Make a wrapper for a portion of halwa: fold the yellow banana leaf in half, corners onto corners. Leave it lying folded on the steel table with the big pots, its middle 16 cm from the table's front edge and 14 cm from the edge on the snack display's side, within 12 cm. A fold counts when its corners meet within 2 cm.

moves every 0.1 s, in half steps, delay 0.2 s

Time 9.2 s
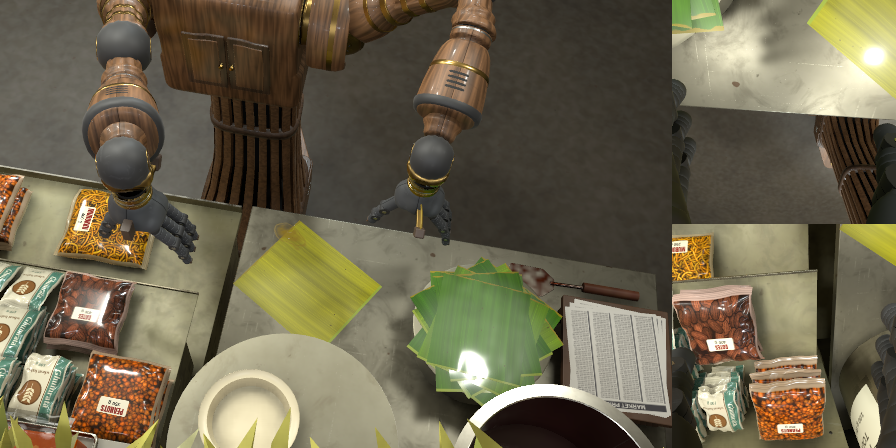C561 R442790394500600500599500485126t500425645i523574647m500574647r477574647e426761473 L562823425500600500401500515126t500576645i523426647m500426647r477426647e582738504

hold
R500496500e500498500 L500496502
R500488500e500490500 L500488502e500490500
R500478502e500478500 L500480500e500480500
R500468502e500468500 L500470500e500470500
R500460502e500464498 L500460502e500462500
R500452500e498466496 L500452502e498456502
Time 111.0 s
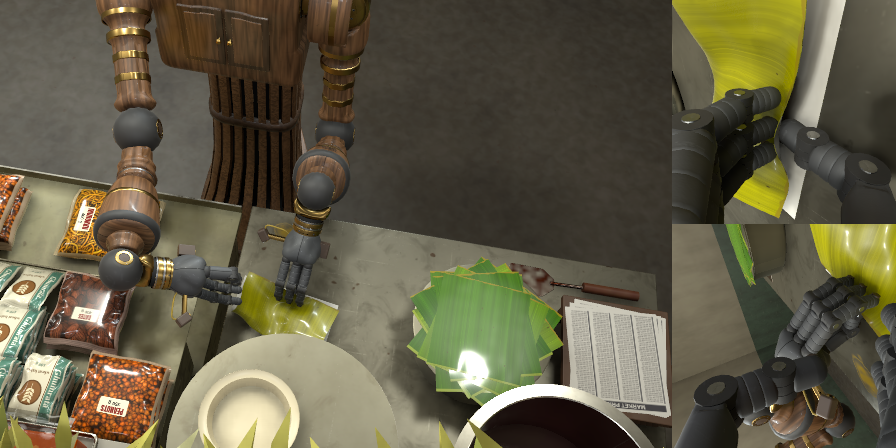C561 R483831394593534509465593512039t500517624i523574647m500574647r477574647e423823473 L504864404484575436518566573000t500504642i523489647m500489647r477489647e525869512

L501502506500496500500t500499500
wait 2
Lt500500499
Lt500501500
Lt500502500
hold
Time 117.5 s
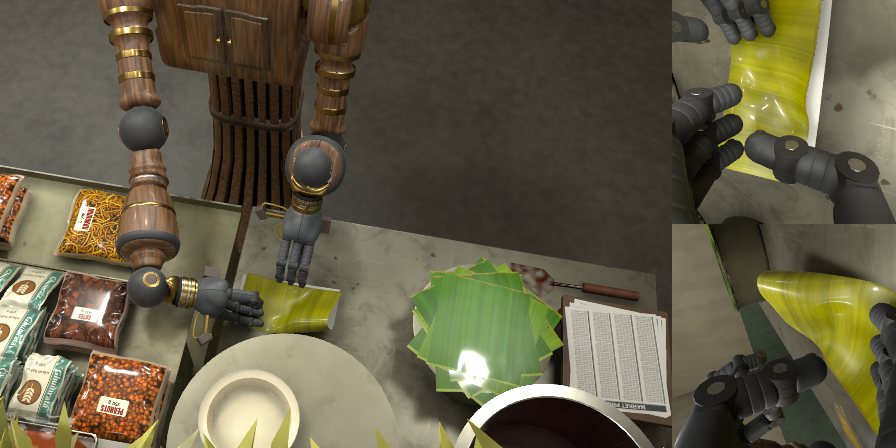C561 R492848390595533502467594512036t500517625i523567649m500570648r477573647e425822473 L506848410489587452518549585000t500480620i523462647m500462647r477462647e521862494

Lt500499496
Lt500500496
hold
L499502486502498498500t500500497
L496506463508494499500t500500496
L495510449512492497500
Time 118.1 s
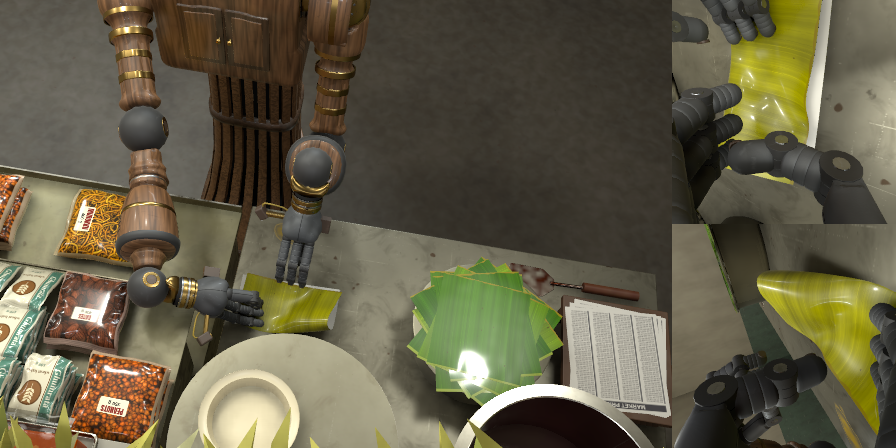C561 R492848390595533502467594512036t500517625i523567649m500570648r477573647e425822473 L506848410490587452518549585000t500478614i523462647m500462647r477462647e520861493

L497512449512494497500t500500498
L499516454510496499500
L502526458506498499500t500500501
L501536470504500498500
L500540484504500498500
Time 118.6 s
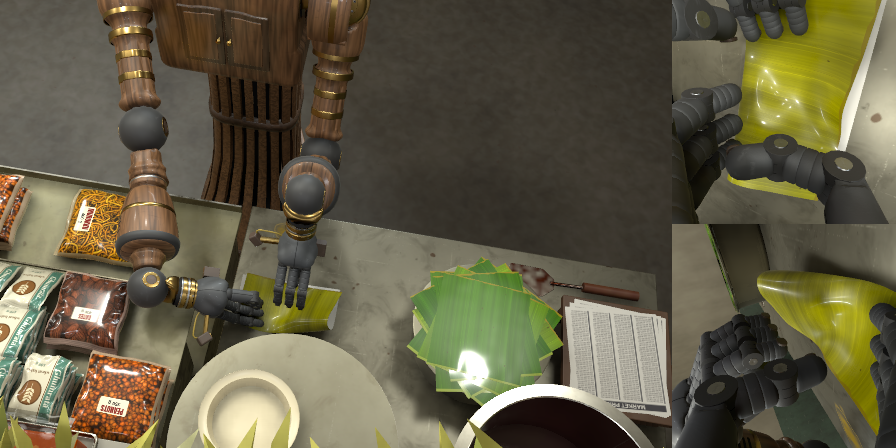C561 R492848390595533502467594512036t500517625i523567649m500570648r477573647e425822473 L505852397494592461514540591000t500478611i523462647m500462647r477462647e518855483

L499540494504500500500t500500499
L500536498504500500500t500500498
L502532500504500498500
L500530500
L498526500502500500500
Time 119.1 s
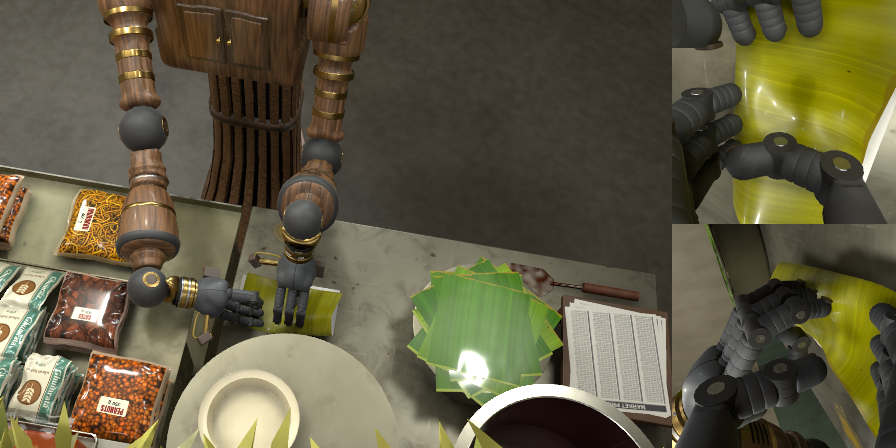C561 R492848390595533502467594512036t500517625i523567649m500570648r477573647e425822473 L505862394495594465515535592000t500478610i523462647m500462647r477462647e519856485

L500524500
L500518500t500500501
hold
L500502500
L500486498502500500500t500500502i500501500
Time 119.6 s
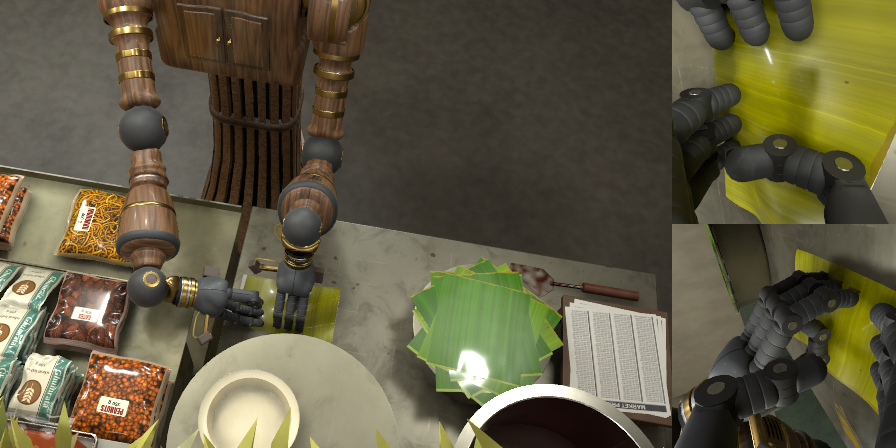C561 R492848390595533502467594511036t500517625i523567649m500570648r477573647e425822473 L505867394495593465515535592000t500478610i523462647m500461647r477461647e519858487

L500464498498500500500t500500501
L500446500494500499500t500500499
L510442501494500501500
L528448501496500502500
L544460501496500500500
